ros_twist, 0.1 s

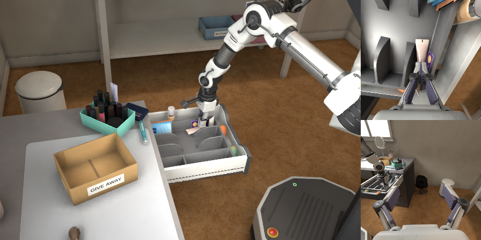R 602 -351 320, 61 79 -7, 79 -61 7, 96. L 569 119 35, 3 5 -100, 82 -58 0, 0. Camera 129 1125 1004, 35 -66 -66, -86 -51 5

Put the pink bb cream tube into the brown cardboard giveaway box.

right_twist: {linear: {x: 0.000, y: 0.000, z: 0.000}, angular: {x: 0.00, y: 0.00, z: 0.00}}
right_gripper: {position: 0.096}
left_twist: {linear: {x: 0.036, y: 0.048, z: 0.000}, angular: {x: 0.00, y: 0.01, z: 0.26}}
left_gripper: {position: 0.000}
